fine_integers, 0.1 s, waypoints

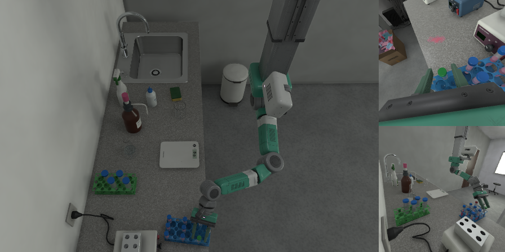R 668 -357 1011, 73 -22 -65, -29 -96 0, 45. Base. Camera 974 -404 2329, -57 1 -82, 1 100 0
66788,-35662,101064,27180,-3986,12548,4509,0,0,0

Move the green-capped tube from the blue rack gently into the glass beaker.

67121,-35679,100810,27055,-4160,12542,4509,-30,41,2
